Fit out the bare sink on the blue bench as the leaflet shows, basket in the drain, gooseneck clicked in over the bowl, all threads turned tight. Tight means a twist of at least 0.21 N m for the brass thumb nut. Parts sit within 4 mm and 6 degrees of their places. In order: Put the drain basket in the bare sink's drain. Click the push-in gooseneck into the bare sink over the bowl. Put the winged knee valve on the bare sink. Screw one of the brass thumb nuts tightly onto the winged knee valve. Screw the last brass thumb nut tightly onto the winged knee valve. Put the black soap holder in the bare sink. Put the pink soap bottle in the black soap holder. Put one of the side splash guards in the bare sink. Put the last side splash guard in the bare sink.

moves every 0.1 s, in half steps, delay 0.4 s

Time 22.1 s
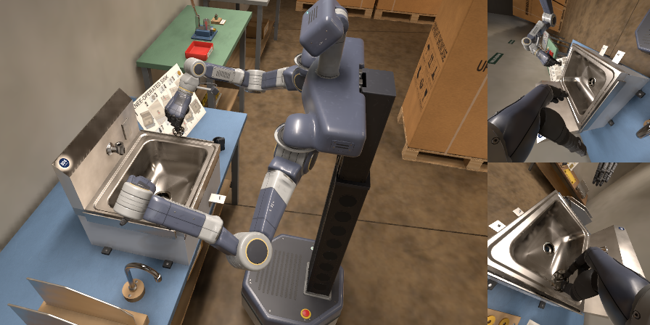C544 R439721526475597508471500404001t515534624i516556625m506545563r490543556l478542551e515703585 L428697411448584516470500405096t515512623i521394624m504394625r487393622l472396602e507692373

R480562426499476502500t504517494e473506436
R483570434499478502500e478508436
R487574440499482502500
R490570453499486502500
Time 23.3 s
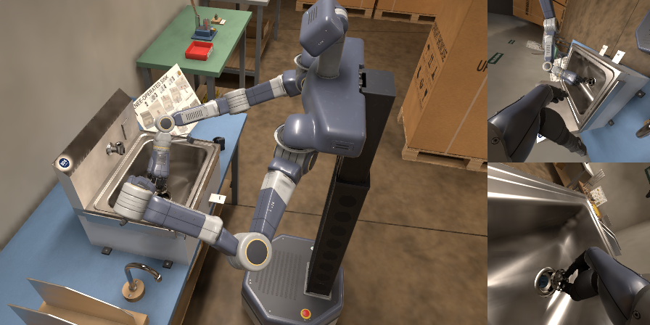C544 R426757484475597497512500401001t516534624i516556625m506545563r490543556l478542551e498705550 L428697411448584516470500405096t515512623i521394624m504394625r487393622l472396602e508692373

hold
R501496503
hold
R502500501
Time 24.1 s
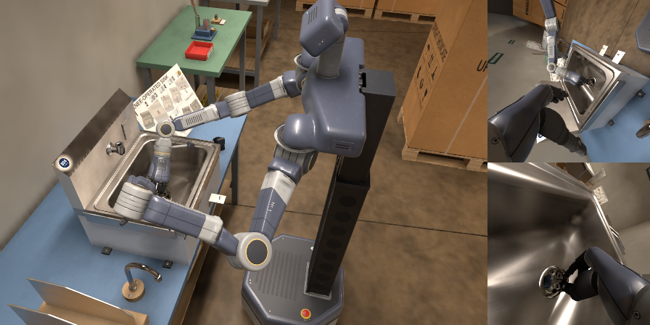C544 R425762484474597497513500401001t516534624i516556625m506545563r490543556l478542551e499706548 L428697411448584516470500405096t515512623i521394624m504394625r487393622l472396602e508692373

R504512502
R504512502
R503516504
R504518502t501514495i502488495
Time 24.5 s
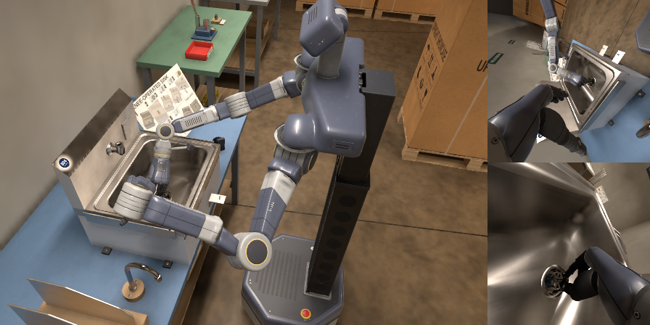C544 R425764484474597497513500401001t516534624i516556625m506545563r490543556l478542551e499707547 L428697411448584516470500405096t515512623i521394624m504394625r487393622l472396602e508692373

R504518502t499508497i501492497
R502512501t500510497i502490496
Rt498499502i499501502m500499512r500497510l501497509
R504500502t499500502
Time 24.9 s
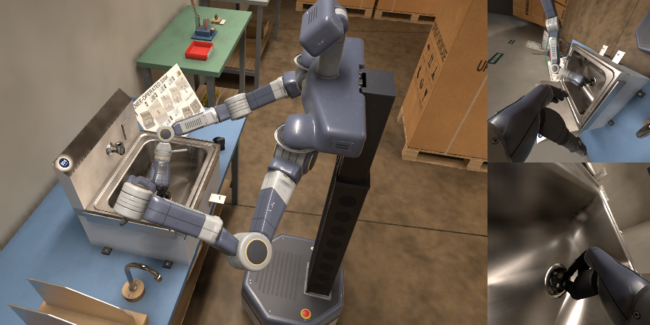C544 R425768484474597497513500401000t517540622i517550623m506545563r490543556l478542551e499707546 L428697411448584516470500405096t515512623i521394624m504394625r487393622l472396602e508692373

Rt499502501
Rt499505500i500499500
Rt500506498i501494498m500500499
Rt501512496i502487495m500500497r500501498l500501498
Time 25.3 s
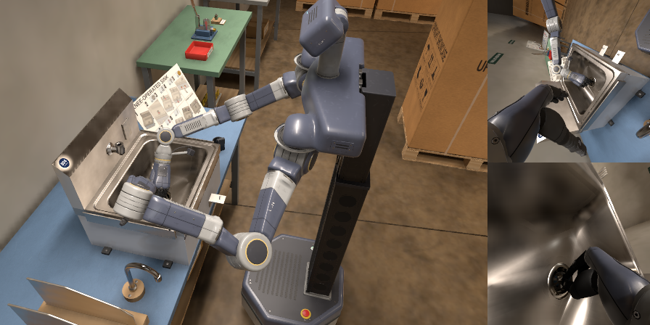C544 R425770484474597497513500401000t516539624i517551625m506543568r490541560l479540555e499708544 L428697411448584516470500405096t515512623i521394624m504394625r487393622l472396602e508692373

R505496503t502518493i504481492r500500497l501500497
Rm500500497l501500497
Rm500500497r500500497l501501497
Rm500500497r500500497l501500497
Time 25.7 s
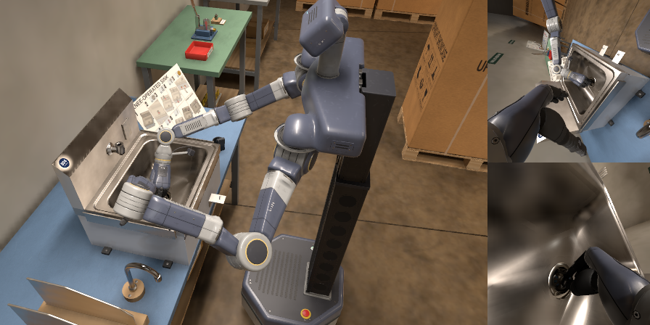C544 R425770484474597497513500401000t515540625i517551626m506544574r490540566l479539560e500708544 L428697411448584516470500405096t515512623i521394624m504394625r487393622l472396602e508692373

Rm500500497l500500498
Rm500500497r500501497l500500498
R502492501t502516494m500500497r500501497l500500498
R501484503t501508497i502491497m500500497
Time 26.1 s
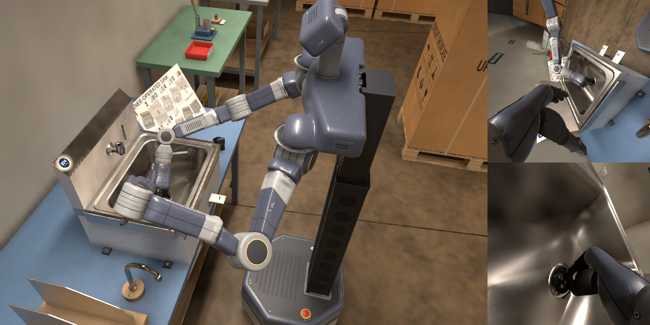C544 R425770484474597497513500401000t514541624i517550625m506544570r490540562l479540556e500708545 L428697411448584516470500405096t515512623i521394624m504394625r487393622l472396602e508692373

R501478503t501504497i501496498m500500499r500499500
R504478502t501494499i500507500m500500504r500499504l500500503
R504480502t500485500i498518501m500499507l500499503
R506482501t500485500i498520501m500499507l500500506
R505488503i499515500m500500502r500500502
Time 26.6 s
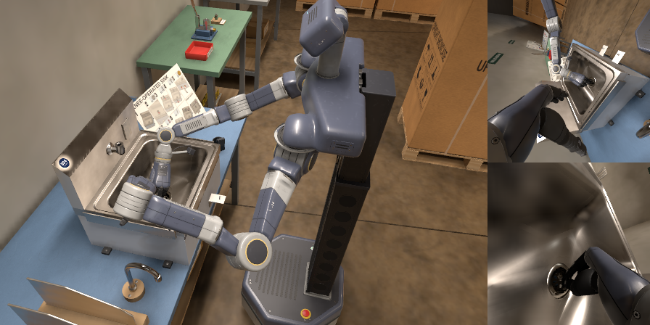C544 R425769484474597497512500401000t514541624i517551625m506544566r490541558l479540553e499708545 L428697411448584516470500405096t515512623i521394624m504394625r487393622l472396602e508692373

R504494502t500495500i499506500m500500502r500500502
Rm500501502r500500502
Rr500500502
Rt500501500r500500502
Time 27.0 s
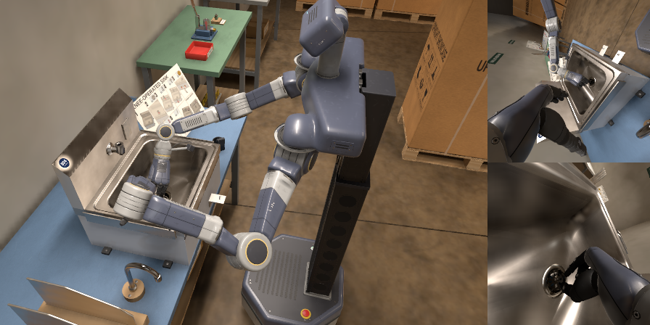C544 R425765484474597497513500401009t515529624i516564626m506543572r490540562l478539556e499707547 L428697411448584516470500405096t515512623i521394624m504394625r487393622l472396602e508692373

R505502503
R510508503r500501501
R512514503
R512514503
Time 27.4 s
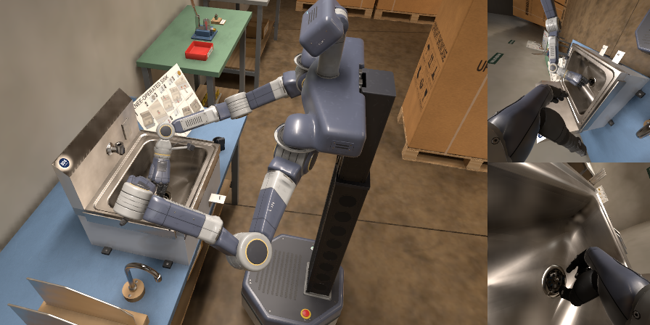C544 R425764484474597497513500401018t515524624i515570626m506543574r490540564l478539559e499707547 L428697411448584516470500405096t515512623i521394624m504394625r487393622l472396602e508692373

R510512503
R506512501
R504514502
R504512502
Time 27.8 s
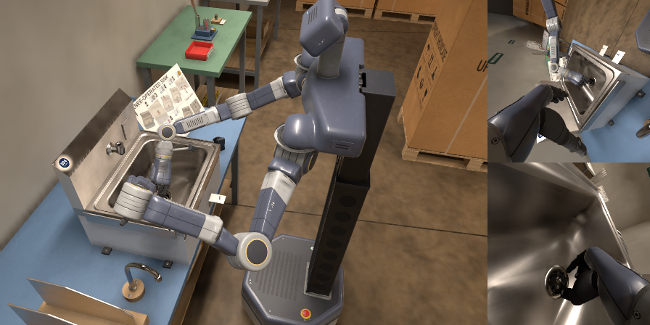C544 R426766484474597497513500401017t515525624i515570626m506544574r490540566l478539559e500709547 L428697411448584516470500405096t515512623i521394624m504394625r487393622l472396602e508692373

R504506502
hold
Ri500500499
Rt500503501i500493500
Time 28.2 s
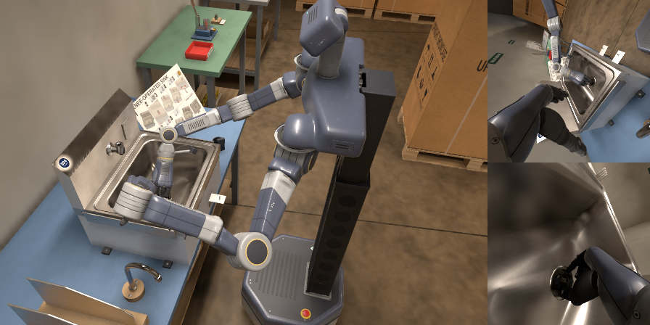C544 R427769485474597497513500401017t515525624i515570626m506544574r490540566l478539559e501710547 L428697411448584516470500405096t515512623i521394624m504394625r487393622l472396602e508692373

Ri500494500
Rt500504500
Rt500506500i500501500
Ri500502499
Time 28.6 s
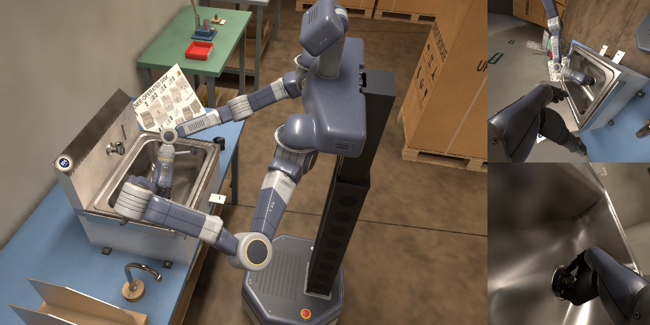C544 R427770485474597497513500401017t515525624i515570626m506544574r490540566l478539559e501710547 L428697411448584516470500405096t515512623i521394624m504394625r487393622l472396602e508692373

Rt500504500
R502498501
Rt501504499i501492499m500500499
Rt501508498i502487498m500500497r500500498l500500498
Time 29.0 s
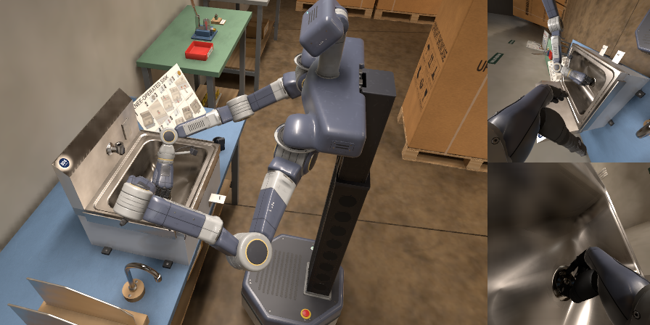C544 R427770485474597497513500401010t515530625i515567626m506544574r490540566l478539559e501710547 L428697411448584516470500405096t515512623i521394624m504394625r487393622l472396602e508692373

Rt501511496i502484496r500500497l501500497
Ri501489497m500500497
Rt500505498m500500497r500500497l501501498
Rt500501500i500499500m500500497r500500497l501500498
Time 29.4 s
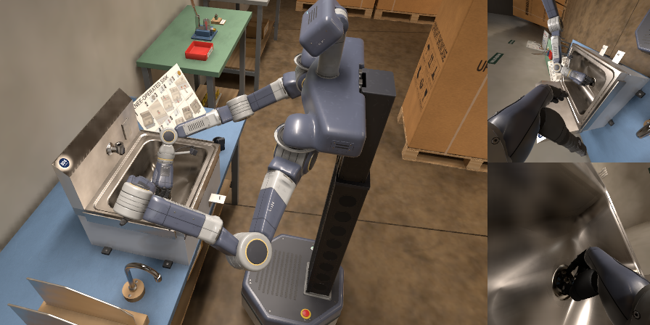C544 R427770485474597497513500401006t515533624i515566625m507544574r490540566l478539559e501710547 L428697411448584516470500405096t515512623i521394624m504394625r487393622l472396602e508692373

Rt499497501i499503501m500500497l500500498
Rt499496503i499504503m500500505r500500504l500499504
Rt499498503
R498498499i500500502
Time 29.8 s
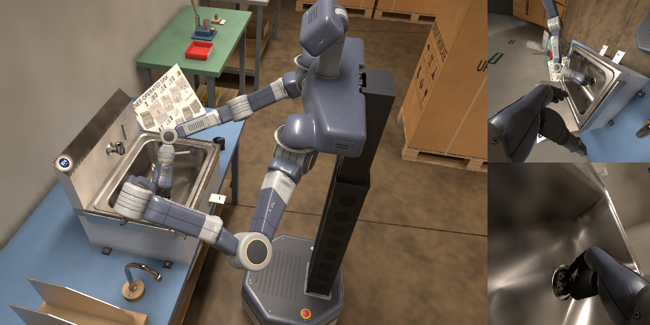C544 R427770485474597497513500401000t516541622i517554623m507544570r490540562l479540556e501710547 L428697411448584516470500405096t515512623i521394624m504394625r487393622l472396602e508692373

R496500500t500505500i501495500
R494498499t500501500i501494500
R496500500t500505499i500497499
R498500499t500510497i501494497m500500499r500500499l500500499
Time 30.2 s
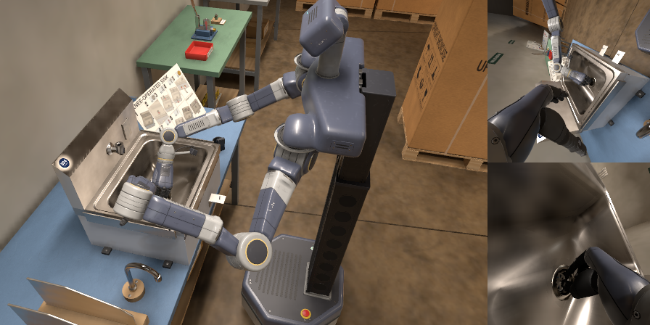C544 R427770485474597497513500401000t515538625i516558626m507544573r490540565l479539559e501710547 L428697411448584516470500405096t515512623i521394624m504394625r487393622l472396602e508692373

Rt500515495i502491496m500500497r500500497l500500497
Rt500515495i502489496l501500497
Rm500500497r500500497
Rt499504498i500496498m500500499r500500499
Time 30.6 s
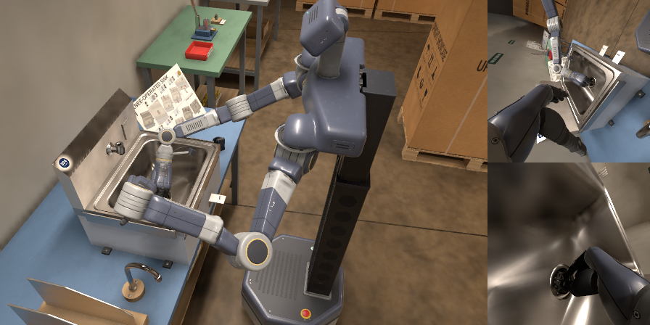C544 R426770484474597497513500401000t516537625i516555626m507544574r490540566l479539559e500709545 L429697411448584516470500405096t515512623i521394624m504394625r487393622l472396602e508692373

R502496501t500498500i500501500m500500502r500500502l500500502
Rt500489501i499510501m500500503
Rt500484501i498515501
Rt499484500i498512500r500500502l500500502
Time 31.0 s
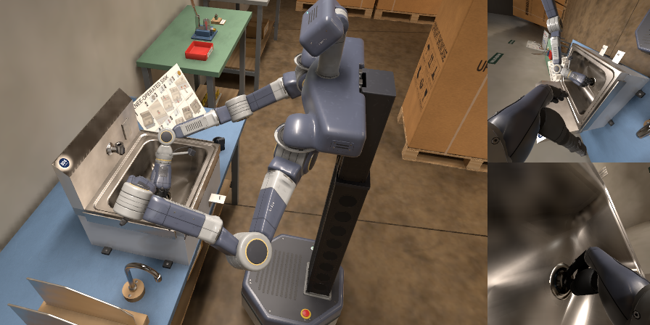C544 R425771484474597497513500401000t516544624i517552625m507544571r490540563l479539556e500709544 L428698411448584516470500405096t515512623i521394624m504394625r487393622l472396602e507692373

R504498502t499488500i499507500l500500501
Rt500496500
hold
Rt500502500
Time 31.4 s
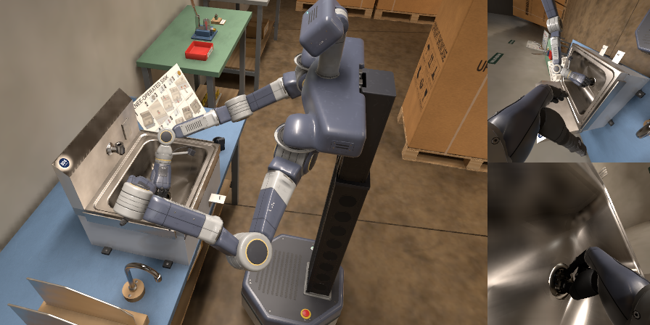C544 R425770484474597497513500401006t516532625i516563625m507544574r490540565l479539558e500709544 L428697411448584516470500405096t515512623i521394624m504394625r487393622l472396602e508692373

hold
R504494502
R504486502
R504480502
R504476502
R502478501
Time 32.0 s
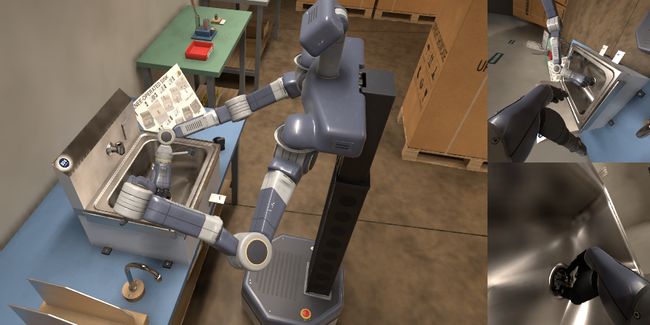C544 R425770484474597497513500401014t515526624i515567625m507544574r491540566l479539559e500709544 L428697411448584516470500405096t515512623i521394624m504394625r487393622l472396602e508692373

hold
hold
hold
R513498506t500501500i500499500
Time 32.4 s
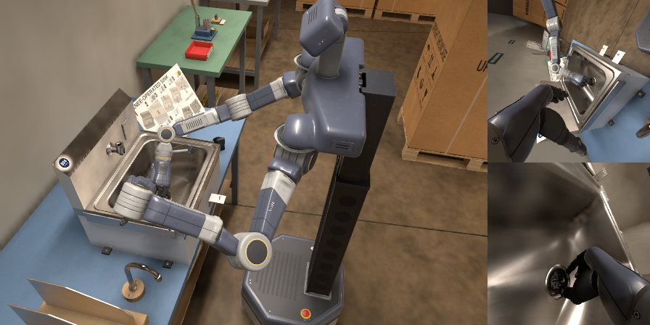C544 R425767484474597497513500401014t515526624i515567625m507544574r491540566l479539559e500708546 L428697411448584516470500405096t515512623i521394624m504394625r487393622l472396602e508692373

R520500510t500505500i500496500
R523500511
R523500511t500505500i500496500
R518504509t500504500i500495500
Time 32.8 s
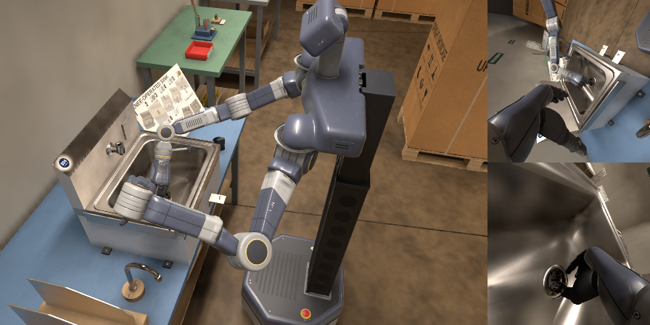C544 R425766484474597497513500401014t515526624i515567625m507544574r491540566l479539559e500708546 L428697411448584516470500405096t515512623i521394624m504394625r487393622l472396602e508692373

R513508506t500504500
R507510503t500504500i500495500e500498504
R504510502t500504500i501495500
Rt500504500i501495500
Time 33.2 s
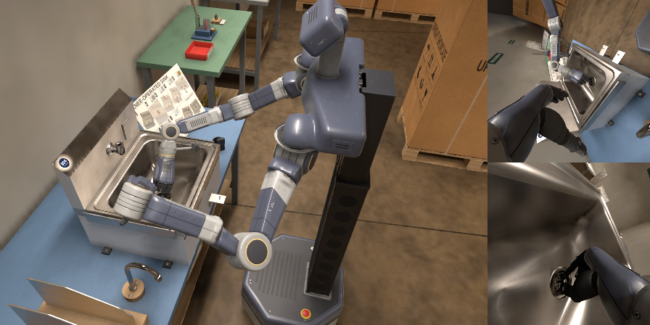C544 R429766486474596497513500401007t515531624i515563625m507544574r491540566l479539559e503711551 L428697411448584516470500405096t515512623i521394624m504394625r487393622l472396602e508692373

R504500502t500504500i501495500
Rt500504500i501495500
Rt500505500i500496500
R502498501t500502500
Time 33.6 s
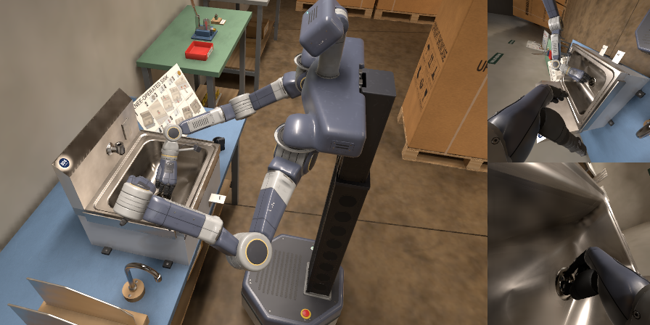C544 R431768487474597497513500401000t515536624i516558626m507544574r491540566l479539559e503712552 L428698411448584516470500405096t515512623i521394624m504394625r487393622l472396602e508692373

R499500497t500506498i501493498m500499499r499500499l500500499
R498502495m500500497r500500497l500500497
R498504495
R499504497m500500497r500500497
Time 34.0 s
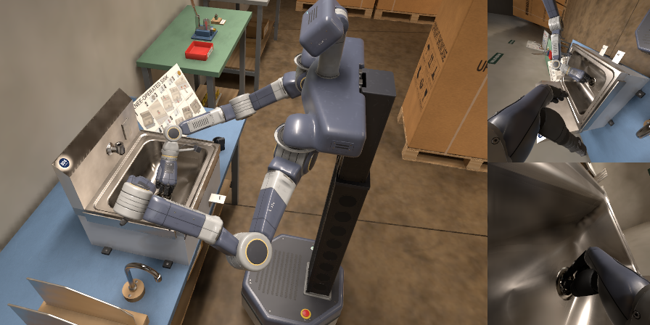C544 R431768487474597497513500401000t515540625i517553626m507544574r491540566l479539559e504712552 L428697411448584516470500405096t515512623i521394624m504394625r487393622l472396602e508692373

R501504498m500500497r500501498l500501498
R502506501r500501498
R504506502r500501498
R504504502
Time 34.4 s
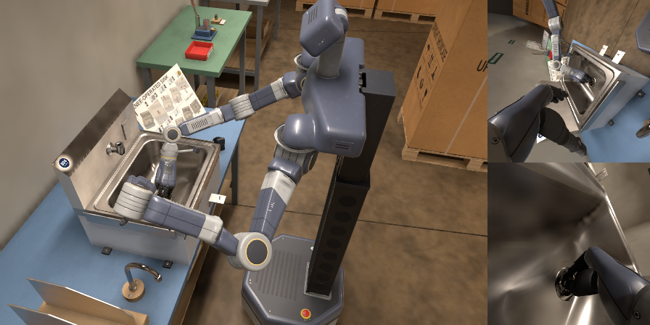C544 R430769486474597497513500401000t515540624i517551626m507544571r490540564l479539557e503712551 L428697411448584516470500405096t515512623i521394624m504394625r487393622l472396602e508692373

R504506502t501507498i501494498m500500499
R504506502t501508497i501492497m500500498r499501498l500501499
R505506503t501509497i501491497m500500497l500501498
Rt501510497m500500497r500501497
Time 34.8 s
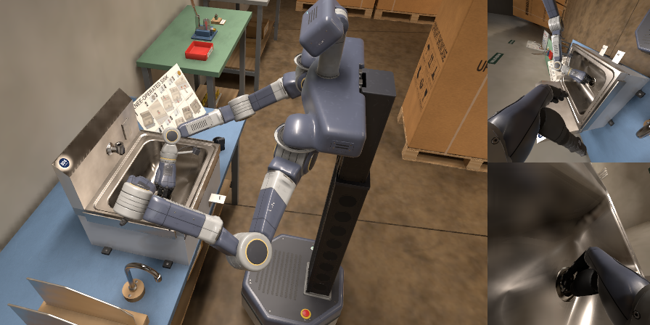C544 R429771485474597497512500401000t515540624i517551626m507544568r490541561l478540555e503712550 L428697411448584516470500405096t515512623i521394624m504394625r487393622l472396602e508692373

Rl501501498
Rm500501498r500501498l500501498
R505502503t502509497m500501498r500501498
R505494503m500501499l500500499
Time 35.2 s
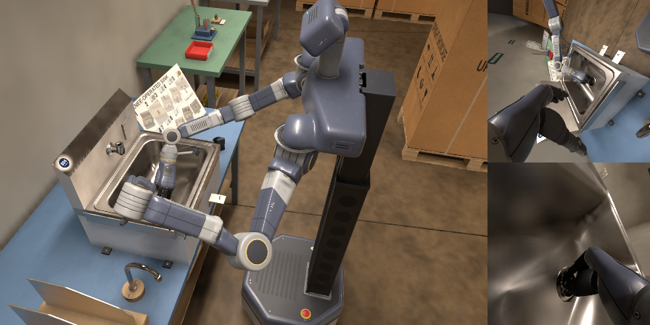C544 R429771485474596497513500401000t514541624i517551625m507544567r490542559l478541554e503712549 L428697411448584516470500405096t515512623i521394624m504394625r487393622l472396602e508692373

R505484503t502508497i501492497r499500500
R502478501t501503499i500498499m500499503r500499502l501499502
R496476500t501493500i499511502m500498507r500499504
R492482498t500488500i498517501m499500507r500498508l500498504
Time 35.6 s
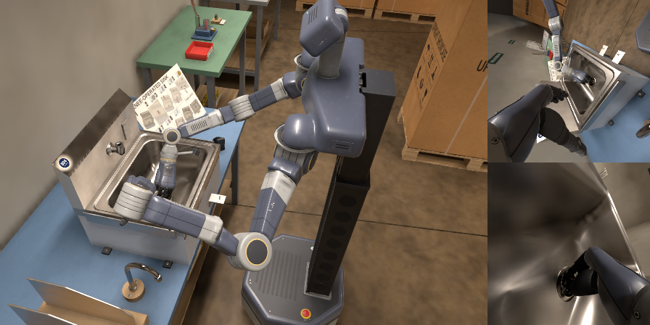C544 R429771485474596497512500401000t514541624i517551625m507545563r490543557l478542552e503712549 L428698411448584516470500405096t515512623i521394624m504394625r487393622l472396602e507692373

R490488497t500488500m499500506l500499503
R488492497t500491500i499514500m500500505r500500504
R488496497i499505499m500500502r500500502l500500502
R492504498i500502499m500500502r500500502
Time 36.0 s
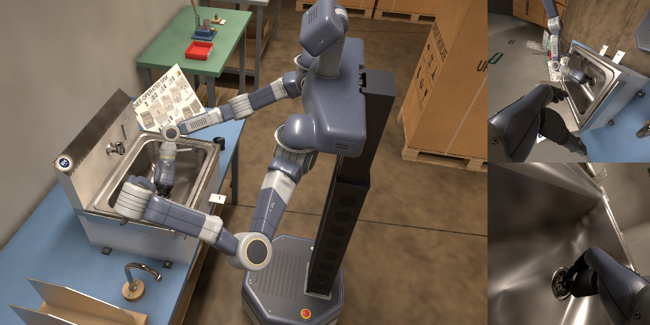C544 R429767485474597497513500401000t515537624i517552626m507543568r490542559l479541553e502711550 L428697411448584516470500405096t515512623i521394624m504394625r487393622l472396602e508692373

R496510500m500500501l500500502
R499512502
R503512504l501500502
R504512502
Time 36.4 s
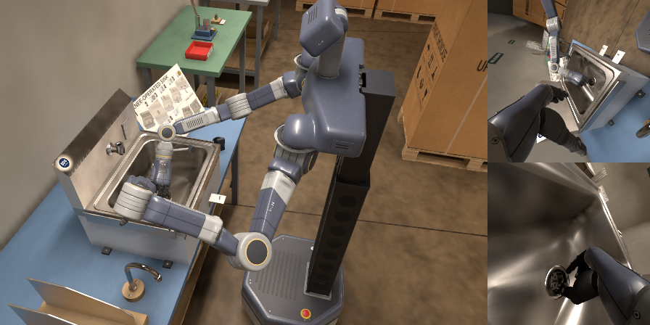C544 R426766484474597497513500401014t515526624i515567626m506544573r490541565l478540557e500708547 L428697411448584516470500405096t515512623i521394624m504394625r487393622l472396602e508692373

R504512502
Rl500499501
hold
hold
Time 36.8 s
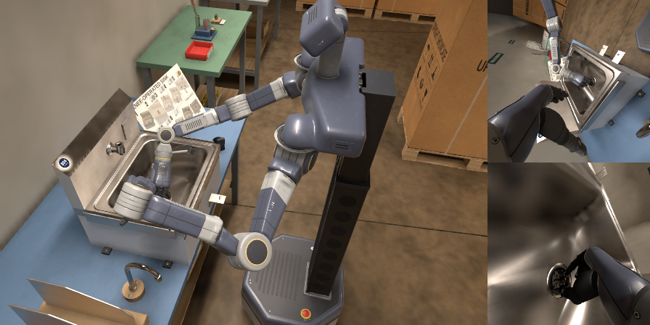C544 R425769484474597497513500401014t515526624i515567625m506544574r490541566l478540559e500708545 L428697411448584516470500405096t515512623i521394624m504394625r487393622l472396602e508692373

Rt500505500i500497500
Ri500496500
Rt500505500
Rt500505500i500496500
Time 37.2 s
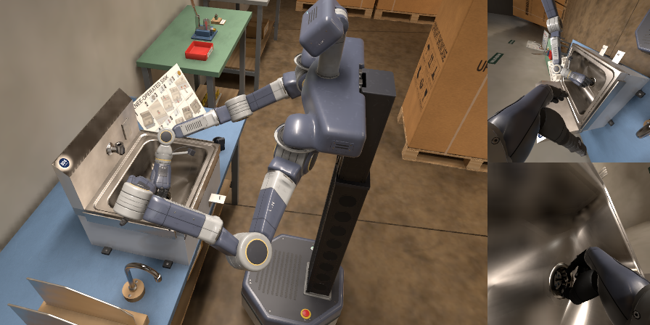C544 R425771484474597497513500401014t515526624i515567625m506544574r490541566l478539560e500709544 L428697411448584516470500405096t515512623i521394624m504394625r487393622l472396602e508692373

Rt500504500i500496500
Rt500504500i500496500
Rt500505500i500495500
Rt500505500i500495500
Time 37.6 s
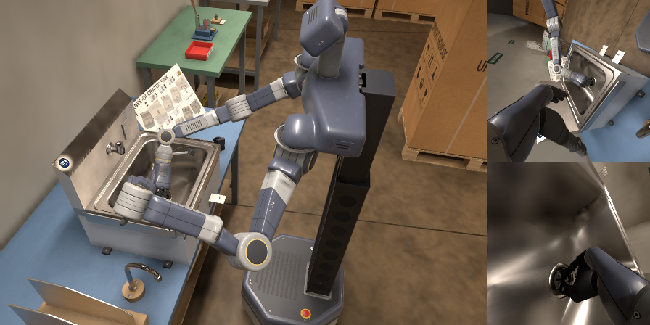C544 R425771484474597497513500401008t515531624i516564625m506544574r490541566l478539560e500709544 L428697411448584516470500405096t515512623i521394624m504394625r487393622l472396602e508692373

Rt500501500i500499500
Rt501505498i501495498m500500499r500500499l501500499
Rt501509497i501492497m500500497r500500497l501500497
hold
